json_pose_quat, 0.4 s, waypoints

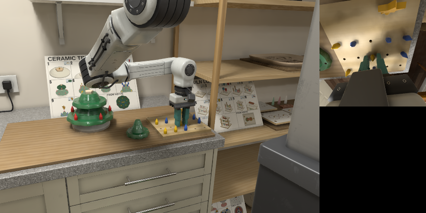R 604 -292 43, 0 0 -100, -10 -99 0, 24. Base. Camera -157 291 450, 80 -50 -34, -52 -85 2
{"arm": {"position": [0.604, -0.292, 0.043], "rotation": [0.000, 0.999, -0.050, 0.001], "gripper": 0.024}, "base": [0.000, 0.000, 0.000]}

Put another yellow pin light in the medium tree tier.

{"arm": {"position": [0.604, -0.292, 0.042], "gripper": 0.018}}
